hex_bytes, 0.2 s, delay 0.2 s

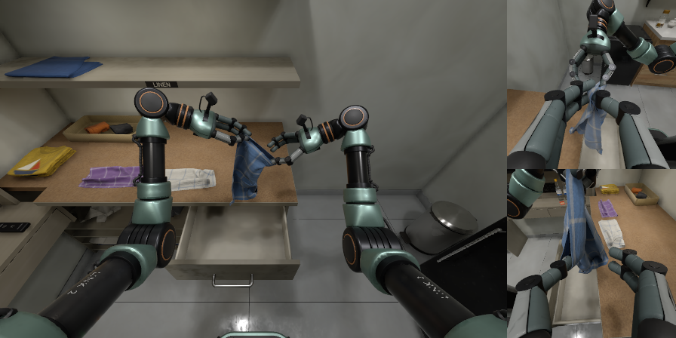R 65 393 457, -87 50 3, 3 -2 100, 51, tips 0 -35 146, 12 33 147, -12 33 146. L -26 318 443, 89 44 10, 9 4 -99, 0, tips 0 3 145, 12 -3 147, -12 -5 147. Base. Head 0 45. Camera 1490, 0 71 70, 100 0 0

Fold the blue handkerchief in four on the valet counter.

7DD81885880080080099F800800800800800800800800800800800800800800800FFF800800800800800800800800800800800800800800
